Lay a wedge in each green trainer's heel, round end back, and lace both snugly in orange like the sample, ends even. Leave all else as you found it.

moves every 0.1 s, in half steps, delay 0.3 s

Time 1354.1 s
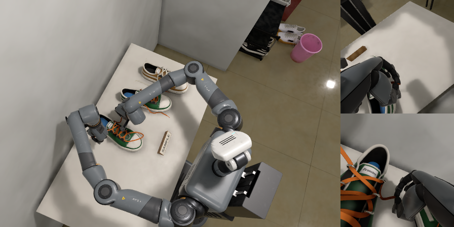C569 R471844372500600501435499576000t518538608i524551609m506545563r486543556e557766401 L438823334453588507422455543000t516459607i524451609m506455563r486457556e469764265

R523468538506512498500 L489498466505488496500
R529480547503510497500 L483498451506484493500
R530486549501508497500 L483498446506484493500
R531488548502506499500 L483498446507484495500
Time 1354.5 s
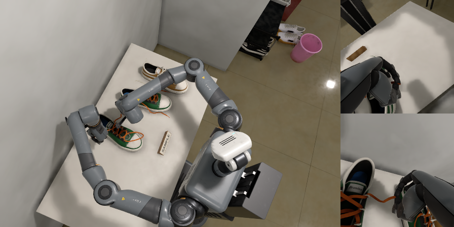C569 R474829377503600506447497585000t518538608i524551609m506545563r486543556e558760402 L437823330454588506420455539000t516459607i524451609m506455563r486457556e468765261

R532490550504506499500 L484496448507482495500
R532490550503508497500 L484498448506482493500
R530488550501508497500 L482498449506484493500
R530488550502508499500 L482498447506484493500
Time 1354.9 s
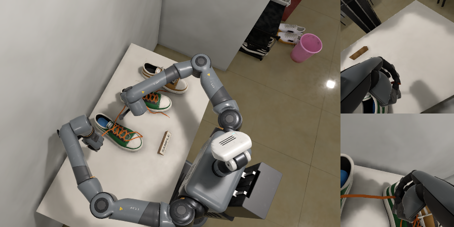C569 R480827386504600507451496587000t518538608i524551609m506545563r486543556e567756406 L434823320456590505415456528000t516459607i524451609m506455563r486457556e467765249

R530488550504508499500 L483498446506482493500
R530488550504506499500 L483498446506482493500
R531488548502506499500 L482498449506484493500
R523492536502506499500 L487498462505488496500
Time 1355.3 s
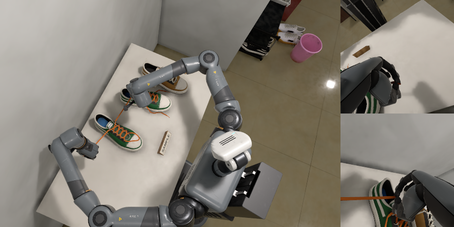C569 R487825398506599508456495590000t518538608i524551609m506545563r486543556e575754409 L430822309460591504410460515000t516459607i524451609m506455563r486457556e467766238

R511496517 L495500482
hold
hold
hold
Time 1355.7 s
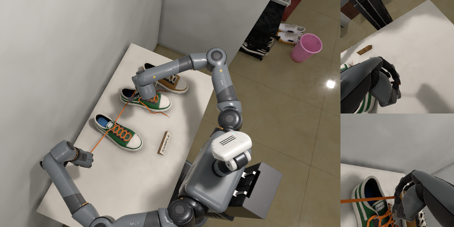C569 R493822406507599510460494591000t518538608i524551609m506545563r486543556e581752410 L428822299463593504407463504000t516459607i524451609m506455563r486457556e468766231

hold
hold
hold
hold
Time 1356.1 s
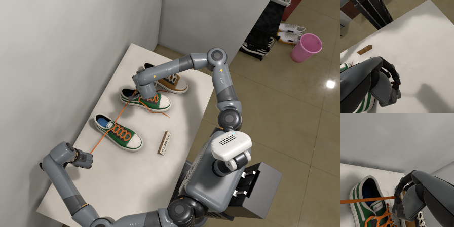C569 R493822406507599510460494592000t518538608i524551609m506545563r486543556e581752410 L427822299463593504407462504000t516459607i524451609m506455563r486457556e468766231

R501500504 L497498497
R505498507 L495498491
R506496510 L494496490
R505496509 L496496491
R505498509 L496496491
R505498509 L494498490
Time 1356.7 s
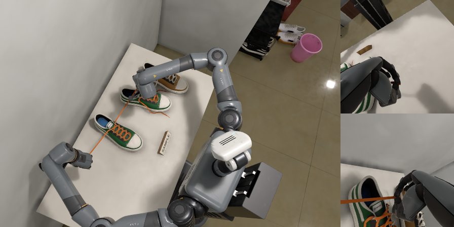C569 R493822407507599510460494592000t518538608i524551609m506545563r486543556e582751410 L427822298463593504407463504000t516459607i524451609m506455563r486457556e468766230

R506496510 L494498490
R506496510 L494498490
R500500500 L500500500
L504500505
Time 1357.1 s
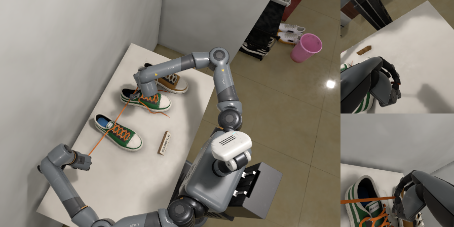C569 R494822409507599510460494591000t518538608i524551609m506545563r486543556e583751410 L426821297463593504407463504000t516459607i524451609m506455563r486457556e468765229

hold
R500500500
Lt502498499i500500499m500501503r500501502
Lm500501505r500501504
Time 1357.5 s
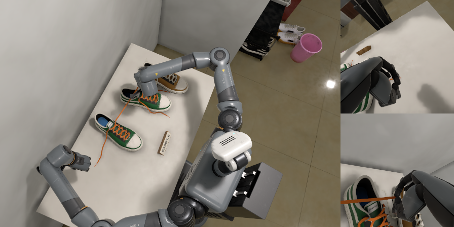C569 R494822410507599510460494591000t518538608i524551609m506545563r486543556e583751410 L425821296463593504407462504000t515458607i524451609m506455563r486457556e468765229

Li500501499m500501506r500502506
Lt502498499m500500503r500500503
Li500501499r500500501
Lt502499499
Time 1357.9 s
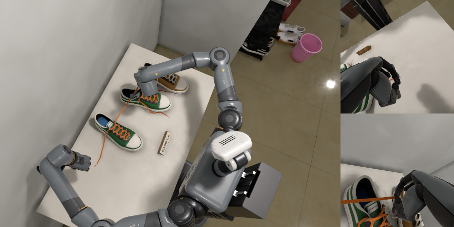C569 R494822410507599510460494592000t518538608i524551609m506545563r486543556e583751410 L425821296463593504407462504000t515458607i524450609m506456567r487458559e468765229

Lm500500501
hold
R509502486498502501500 L510494494t501499499i500500499r500500501
R528508455497510503500 L533480481t501503500i500496500m500500502r500501502
R545512429497518503500 L552470469t501508500i501491500m500500504r500501504
R554514417497520503500 L560466462t501510501i501490501m500500505r500501505
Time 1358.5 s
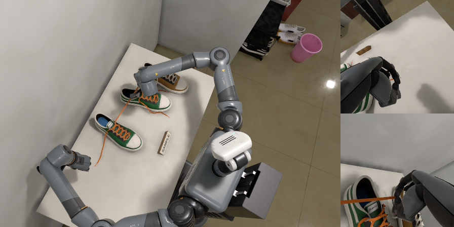C569 R495822409507599510460494592000t518538608i524551609m506545563r486543556e584751410 L426821296463593504407462504000t516459607i524449609m506456569r487459561e468765229

R553514415497520503500 L561464464
R550516418497520503500 L559466464
R544520421496520501500 L558466467t500501500
R533522419494518502500 L560466466
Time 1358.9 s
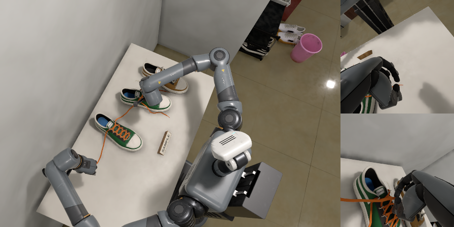C569 R505825392505600506474495596000t518538608i524551609m506545563r486543556e583753410 L438813289462592504408462504003t517468607i525439609m506456574r487460566e471761216

R519524417497516503500 L549470470i500501500
R505530419497514503500e429526476 L525484482t501499500
R494534419496514501500e412504467 L507496495
R489534421496514501500e407492459
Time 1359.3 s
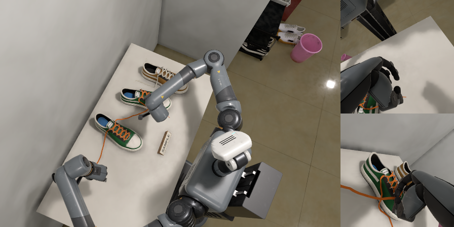C569 R512829376503600503486498599000t518538608i524551609m506545563r486543556e574759409 L449807282462592504408462504005t517469607i525439609m506456575r487460567e476756206

R489534423498512501500e408490450
R493536426498510501500e417496446
R496540435497510503500e430498446
R501550452e446500454
